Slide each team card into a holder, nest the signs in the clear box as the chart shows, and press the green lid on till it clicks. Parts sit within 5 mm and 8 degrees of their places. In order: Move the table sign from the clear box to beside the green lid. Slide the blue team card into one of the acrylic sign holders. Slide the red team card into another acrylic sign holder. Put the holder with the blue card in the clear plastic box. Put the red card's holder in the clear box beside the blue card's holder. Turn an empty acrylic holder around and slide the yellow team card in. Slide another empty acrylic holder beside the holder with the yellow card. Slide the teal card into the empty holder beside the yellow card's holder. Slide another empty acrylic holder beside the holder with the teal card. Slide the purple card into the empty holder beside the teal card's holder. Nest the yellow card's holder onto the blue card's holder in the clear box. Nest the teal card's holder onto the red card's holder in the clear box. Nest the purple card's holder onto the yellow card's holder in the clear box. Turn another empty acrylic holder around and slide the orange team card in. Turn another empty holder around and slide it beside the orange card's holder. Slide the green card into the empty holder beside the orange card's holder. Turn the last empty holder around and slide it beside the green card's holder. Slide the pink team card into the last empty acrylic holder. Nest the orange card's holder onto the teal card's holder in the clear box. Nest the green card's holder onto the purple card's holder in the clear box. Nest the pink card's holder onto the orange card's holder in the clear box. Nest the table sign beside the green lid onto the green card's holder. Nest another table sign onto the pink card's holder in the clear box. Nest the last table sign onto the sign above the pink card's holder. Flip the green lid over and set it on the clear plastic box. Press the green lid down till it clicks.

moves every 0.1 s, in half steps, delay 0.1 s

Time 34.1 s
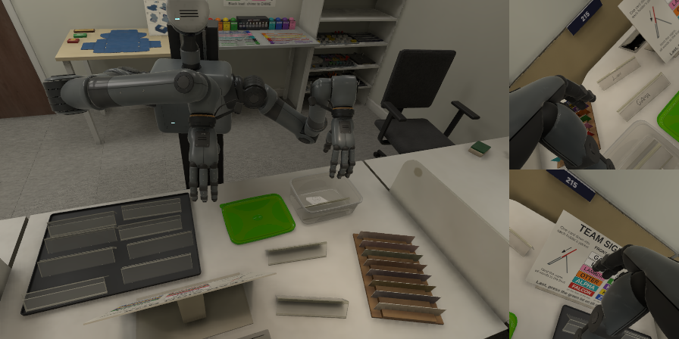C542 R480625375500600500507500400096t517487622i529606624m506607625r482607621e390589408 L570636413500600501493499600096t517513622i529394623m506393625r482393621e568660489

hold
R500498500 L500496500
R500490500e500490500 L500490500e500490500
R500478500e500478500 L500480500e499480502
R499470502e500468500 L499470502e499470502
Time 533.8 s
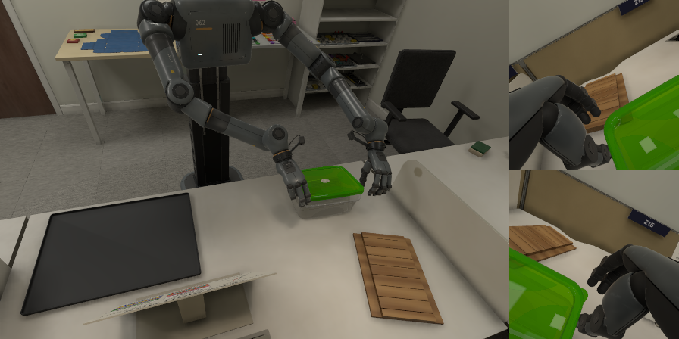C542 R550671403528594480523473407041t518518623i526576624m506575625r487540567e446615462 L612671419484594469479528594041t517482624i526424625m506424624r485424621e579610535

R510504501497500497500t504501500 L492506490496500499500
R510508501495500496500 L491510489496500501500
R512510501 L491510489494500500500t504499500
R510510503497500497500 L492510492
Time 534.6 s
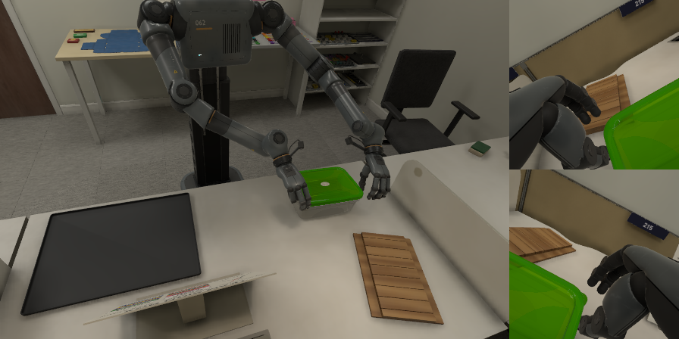C542 R551674402530592475523467408042t516517623i526576624m506575625r487540567e448616464 L612674417485592464479533592042t516483623i526424625m506424624r485424621e577612534

Rt507503501
L491500493t507498500
R509500505 L491502489
R509502505499502498500 L487504486498500501500
R509504505497502497500t507503499 L487506488496500501500
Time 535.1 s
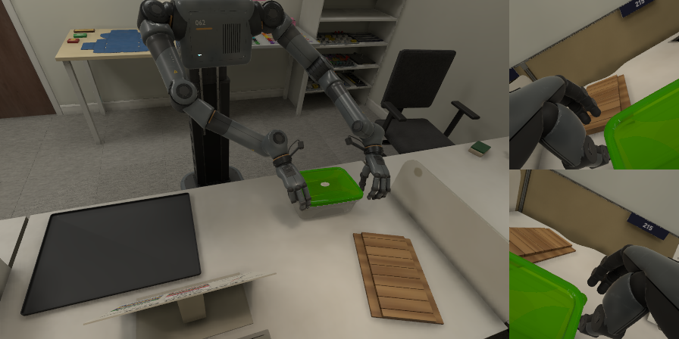C542 R551674402529592474523467408042t516517624i526576624m506575625r487540567e448616464 L612674417485592464479533592042t516483624i526424625m506424624r485424621e576612532

R511506507497500495500t508503499 L489508493494500500500
R510504509497500495500 L489508495t508497500
R510504509497500497500 L489506495495500503500
R510502509497500497500 L489504495495500503500t509497500
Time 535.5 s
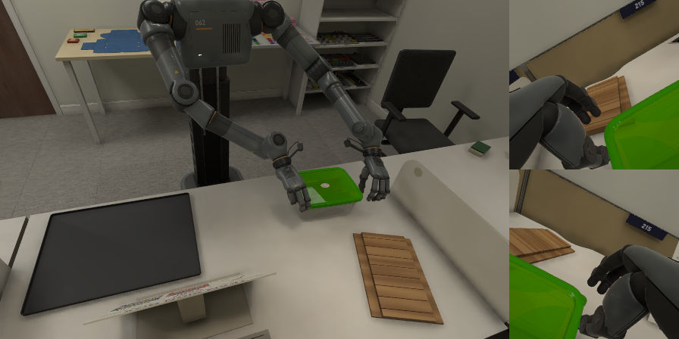C542 R551676401530591472522464409041t516518623i526576624m506575625r487540567e449616465 L612676416486591461480536591042t515483624i526424625m506424624r485424621e575613532

R510502509497500497500t509502500 L489504495496500501500
L489502495
hold
Lt509497500
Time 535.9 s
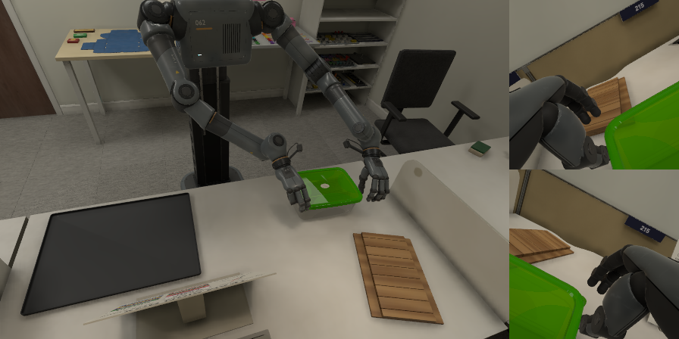C542 R551676401530590470522462410041t516518623i526576624m506575625r487540567e449617465 L612676416487590460480538591042t516483624i526424625m506424624r485424621e575614532

Rt509502500
R509496507 Lt510496500
R505496505 L493500496
R501498504t510502500 L499500498
R493498502 L505500497
R487498501e482500489 L511500499t507498500
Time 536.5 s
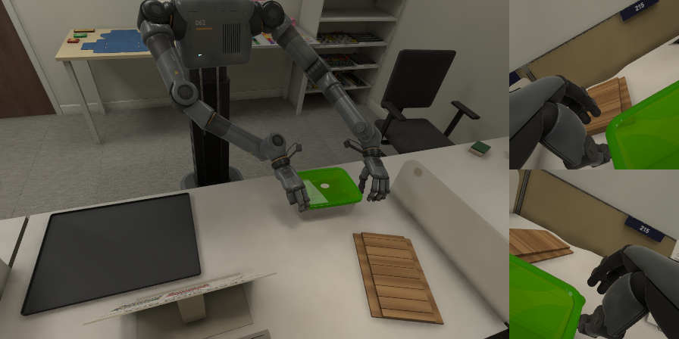C542 R550676401531590470522462410041t519518623i526576624m506575625r487540567e447617465 L613676417486590460480537591041t520481624i526424625m506424624r485424621e575614532

R482498499t505502500 L516500502t504498500
R480498497t502501500 L518498503t502499500
R487500496t496499500 L513498504t496501500
Rt493498500 Lt493502500
